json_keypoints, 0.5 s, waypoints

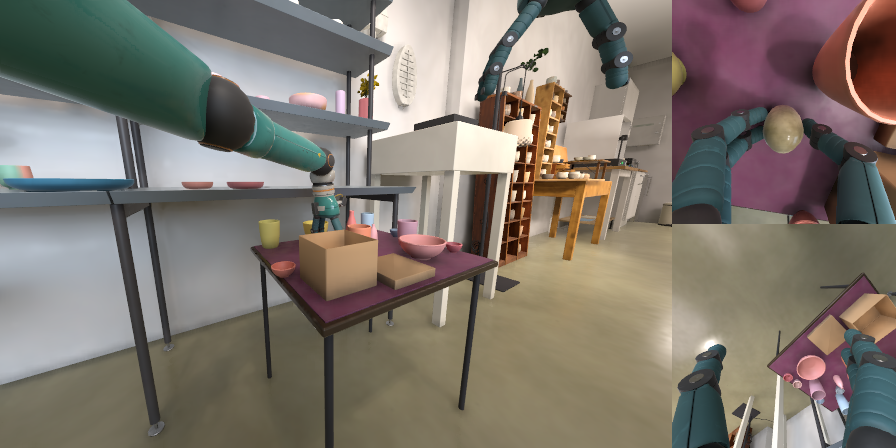R 562 -181 342, 0 0 -100, 0 100 0, 126, tips 0 -75 146, 12 74 147, -12 74 147. L 783 179 30, 11 -8 -99, -57 -82 0, 36, tips 0 27 146, 12 -26 147, -12 -26 147. Camera 178 21 208, 96 22 -18, 23 -97 0
{"right": {"points": [562.2, -180.4, 461.6, 562.4, -253.6, 341.6, 562.4, -107.5, 341.5], "thumb": [0.0, -74.9, 145.6], "index": [11.5, 73.6, 146.7], "middle": [-11.5, 73.6, 146.7]}, "left": {"points": [770.2, 188.5, 148.5, 767.2, 156.5, 29.6, 798.9, 202.4, 29.6], "thumb": [0.0, 27.1, 145.9], "index": [11.5, -26.0, 147.0], "middle": [-11.5, -25.6, 146.9]}}

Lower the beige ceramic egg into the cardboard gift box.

{"right": {"points": [562.3, -180.6, 461.5, 562.4, -253.8, 341.6, 562.5, -107.7, 341.4]}, "left": {"points": [769.2, 188.4, 160.3, 771.1, 163.5, 41.3, 793.1, 195.2, 41.3], "thumb": [0.0, 12.9, 141.7], "index": [11.5, -14.5, 143.6], "middle": [-11.5, -14.1, 143.5]}}
